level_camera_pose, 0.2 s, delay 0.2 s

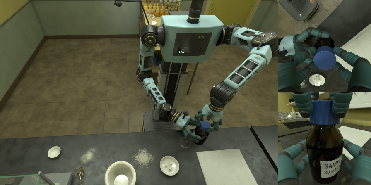R 337 769 456, 78 8 -62, -62 -1 -79, 60, tips 19 -37 130, 19 40 131, -19 39 131, -19 -38 131. L 338 685 457, -1 100 0, 77 1 -64, 33, tips 19 24 129, 19 -25 129, -19 -26 130, -19 27 130. Camera 826, 2 72 70, 100 -2 0
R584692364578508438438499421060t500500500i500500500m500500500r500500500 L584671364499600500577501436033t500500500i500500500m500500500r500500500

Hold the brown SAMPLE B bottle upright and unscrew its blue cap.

R584693364578508438438500421046t500533491i500449480m500449480r500549480 L584671364499600500476500403039t500503501i500497501m500498501r500501501
